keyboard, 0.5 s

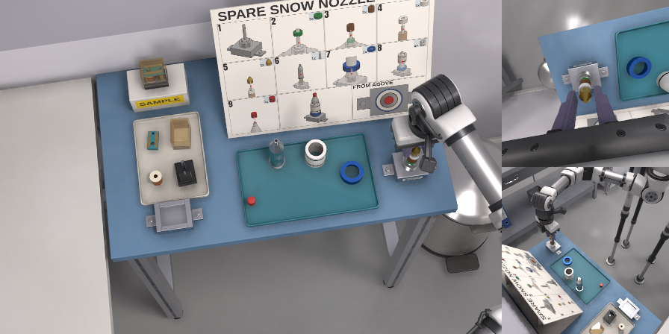R 256 1503 597, -1 100 -1, -99 -1 -16, 27. Camera 2465, -4 94 35, 100 4 0

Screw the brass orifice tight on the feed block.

> x27
